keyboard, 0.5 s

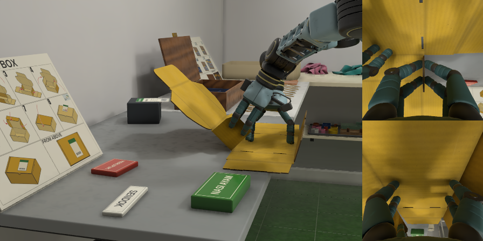R 246 317 1358, -10 95 -28, 96 1 -29, 97, tips 17 -54 132, 19 59 131, -19 56 131, -19 -56 131. L 151 271 1286, -47 87 15, -30 0 -95, 0, tips 18 9 128, 19 -5 128, -19 -4 127, -19 10 127. Base. Camera 1139, 0 19 98, 100 1 0

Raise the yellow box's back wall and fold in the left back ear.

R> x14 thumb 1 -2 -2 index 0 -2 -1 L> d18 f23 w2 k2 q8 l10
